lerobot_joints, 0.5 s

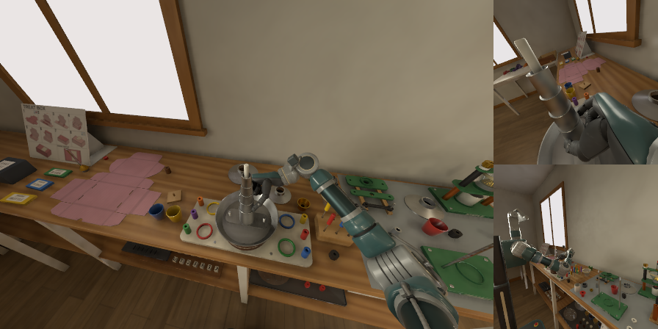R joints 52 23 -51 86 108 -78 2, 448 89 160, -73 35 -58, 44 90 -1, 25, tips 15 19 124, 15 74 125, 7 45 63, -10 42 56, -22 42 51. Torso joints 677. Base. Camera 136 17 606, 73 18 -66, 23 -97 0
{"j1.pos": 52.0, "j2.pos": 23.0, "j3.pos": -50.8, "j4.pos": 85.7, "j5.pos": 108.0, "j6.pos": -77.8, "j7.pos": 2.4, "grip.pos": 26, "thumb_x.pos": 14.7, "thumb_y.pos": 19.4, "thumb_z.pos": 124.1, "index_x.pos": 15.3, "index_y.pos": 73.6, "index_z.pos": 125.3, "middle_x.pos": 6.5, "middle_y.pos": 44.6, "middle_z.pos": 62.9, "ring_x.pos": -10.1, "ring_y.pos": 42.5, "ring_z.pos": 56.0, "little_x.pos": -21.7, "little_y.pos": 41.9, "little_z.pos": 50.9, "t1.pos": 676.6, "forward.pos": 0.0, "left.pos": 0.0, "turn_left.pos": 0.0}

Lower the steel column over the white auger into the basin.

{"j1.pos": 51.9, "j2.pos": 22.9, "j3.pos": -50.9, "j4.pos": 85.6, "j5.pos": 108.0, "j6.pos": -77.7, "j7.pos": 2.3, "grip.pos": 34, "thumb_x.pos": 14.5, "thumb_y.pos": 11.7, "thumb_z.pos": 124.3, "index_x.pos": 15.1, "index_y.pos": 80.9, "index_z.pos": 125.4, "middle_x.pos": 6.5, "middle_y.pos": 44.1, "middle_z.pos": 64.9, "ring_x.pos": -10.1, "ring_y.pos": 42.6, "ring_z.pos": 57.4, "little_x.pos": -21.5, "little_y.pos": 41.4, "little_z.pos": 52.3, "t1.pos": 676.5, "forward.pos": 0.0, "left.pos": 0.1, "turn_left.pos": 0.0}
